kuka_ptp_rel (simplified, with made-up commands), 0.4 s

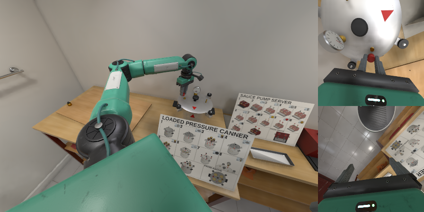R joints 107 44 -83 129 -69 97 -93, 397 -148 1146, 0 0 -100, 0 100 0, 110. L joints 93 71 -89 95 -89 94 -62, 566 490 1041, 0 -1 -100, -100 -7 0, 22. Torso joints 657. Base. Head 57 41. Camera 101 72 1455, 40 63 -66, 84 -54 0

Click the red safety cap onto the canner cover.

R: PTP_REL {A1 -0.02, A2 0.03, A3 -0.01, A4 -0.02, A5 -0.02, A6 0.00, A7 -0.05}
L: PTP_REL {A1 -0.29, A2 -0.56, A3 0.01, A4 0.51, A5 -0.07, A6 -0.26, A7 1.07}
L: GRIP(0.0)
